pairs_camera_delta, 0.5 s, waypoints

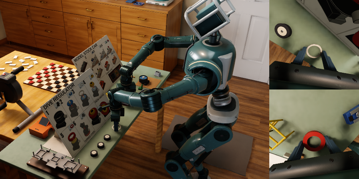R -52 70 1871, -1 84 55, 97 -12 21, 66. L -100 200 1670, 0 84 54, 1 -54 84, 49. Base. Camera 1090, 1 -84 -54

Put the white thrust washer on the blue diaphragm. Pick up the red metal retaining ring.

R: position x=+1 y=-42 z=-25 rotation rx=+0.0 ry=-0.1 rz=+0.0 grip=-10 | L: position x=+0 y=-37 z=-23 grip=-6 | base forward=+0 left=+0 turn_left=+0.0
